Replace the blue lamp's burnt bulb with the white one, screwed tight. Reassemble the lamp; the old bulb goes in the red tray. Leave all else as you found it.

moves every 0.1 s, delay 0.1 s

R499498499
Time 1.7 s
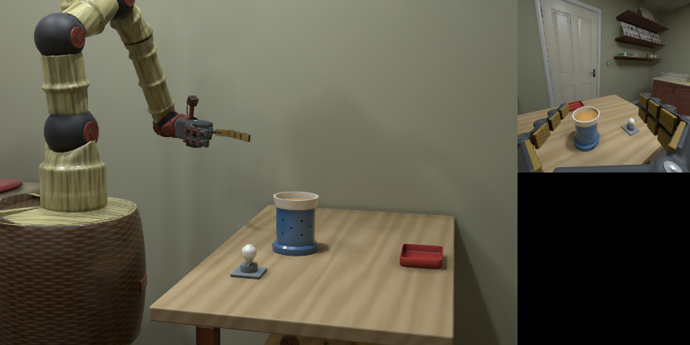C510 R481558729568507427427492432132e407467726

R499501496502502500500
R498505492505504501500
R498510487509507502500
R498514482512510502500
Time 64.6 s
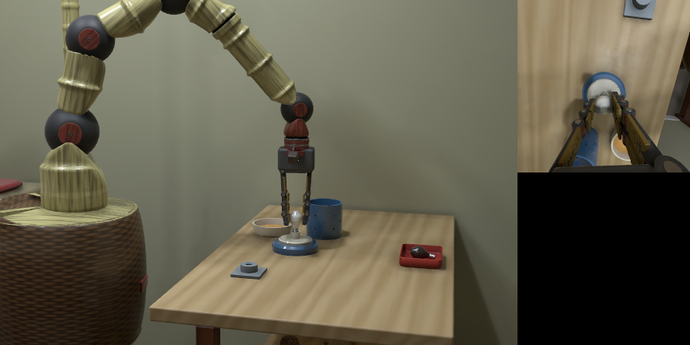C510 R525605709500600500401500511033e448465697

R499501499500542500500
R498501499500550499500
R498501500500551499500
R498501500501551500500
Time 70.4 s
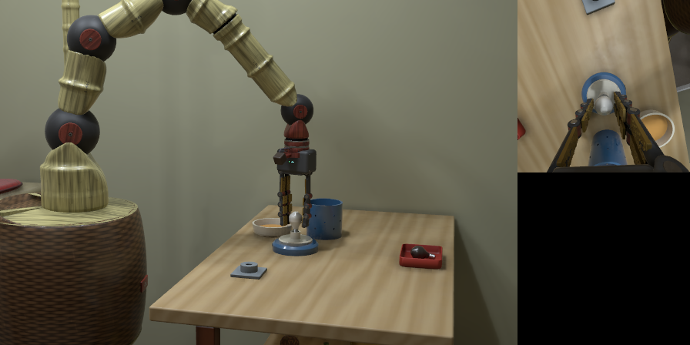C510 R525606709500600500410500544043e449465697

R499498499500444500500
R498498499500445500500
R498498500500445500500
R499498500500445500500
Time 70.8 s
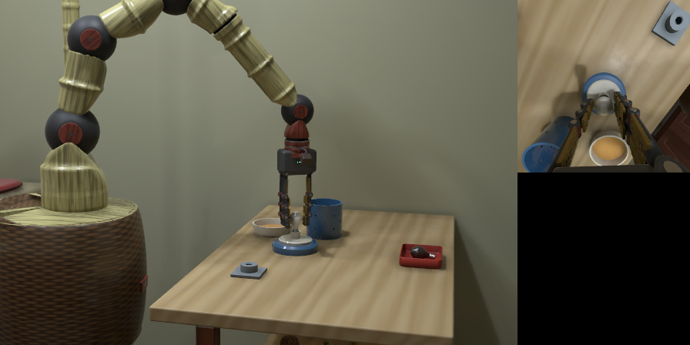C510 R524606709500600500407500463043e449465697

R499498499500445500487
R499499499501444500500
R499498499501448500500
R499498499500468500500
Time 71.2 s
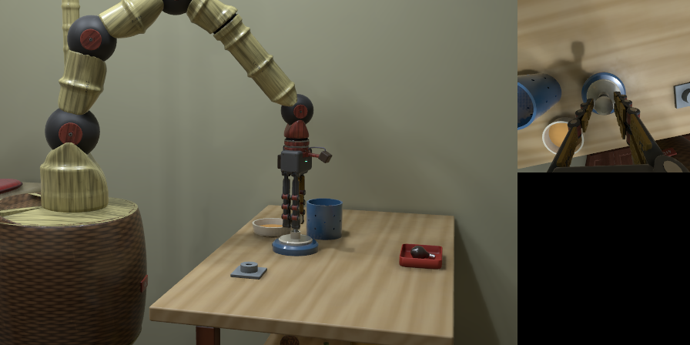C510 R525606709500600500456500410043e449465697

R499498499500489500500
R498499499500498500500
hold
hold
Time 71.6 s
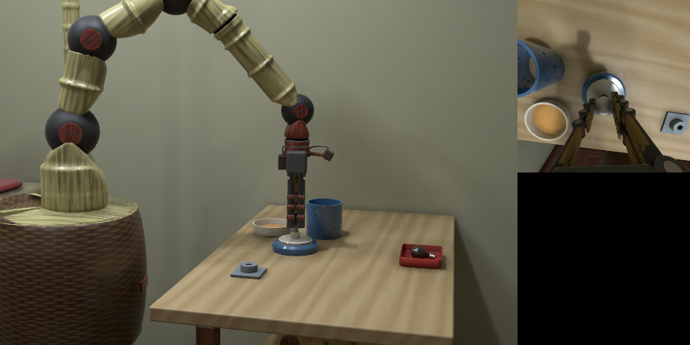C510 R525606709500600500494500400033e449465697

R498499499500501500496
hold
hold
R498499499500523500500
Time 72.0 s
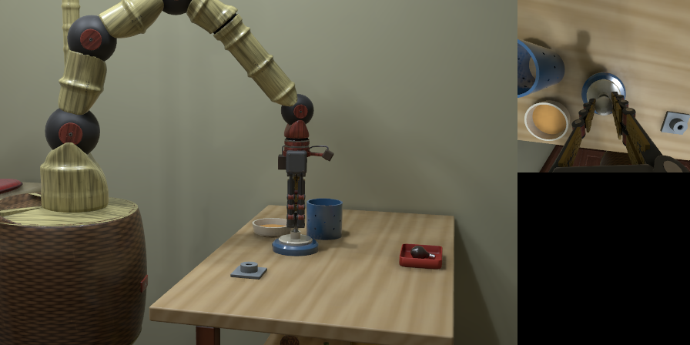C510 R525606709500600500493500400033e449465697

R498499499500546500500
R498499499500554500500
R498499499500555500500
R498499499500556500500
